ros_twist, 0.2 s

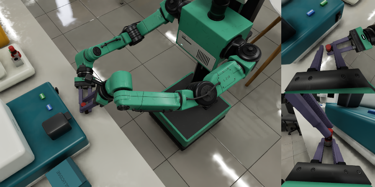R 668 -70 17, 52 81 -29, 84 -54 0, 23. L 665 -65 65, 52 -46 -72, -67 -74 -1, 31. Camera 760 417 843, -33 -42 -85, -79 61 0

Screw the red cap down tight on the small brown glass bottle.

right_twist: {linear: {x: 0.000, y: 0.000, z: 0.000}, angular: {x: 0.00, y: 0.00, z: 0.00}}
right_gripper: {position: 0.000}
left_twist: {linear: {x: -0.009, y: -0.013, z: -0.005}, angular: {x: 0.02, y: 0.01, z: 1.82}}
left_gripper: {position: 0.031}
